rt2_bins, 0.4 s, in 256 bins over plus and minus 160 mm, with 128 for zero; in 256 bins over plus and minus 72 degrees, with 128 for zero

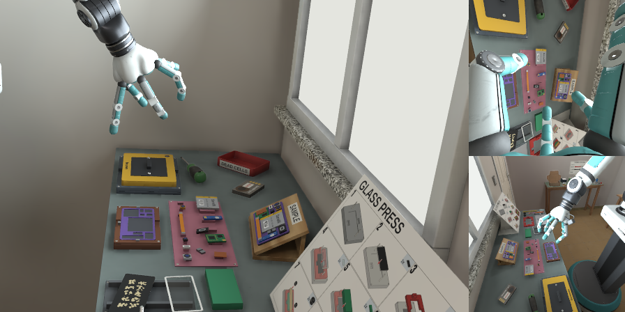R 545 136 271, 48 30 -82, 71 -68 18, 93, tips 0 -58 146, 113 -37 129, 31 43 146, -31 43 146, -113 -37 129. Camera 698 -1165 615, 2 94 -33, 100 1 9

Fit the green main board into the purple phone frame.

0 140 102 101 112 135 127 92 128 131 128 128 128 128 128 128 128 128 128 128 128 128 128
